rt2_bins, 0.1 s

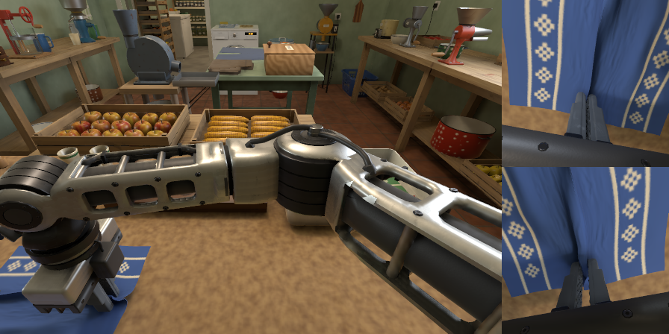R 353 156 793, 0 0 -100, 98 -21 0, 10. L 397 340 793, 0 0 -100, -98 22 0, 2. Base. Head -12 35. Camera 125 -19 1164, 80 -17 -57, -21 -98 0

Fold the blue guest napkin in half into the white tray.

0 128 128 128 128 128 128 236 128 128 128 128 128 128 244 128 128 128 128 128
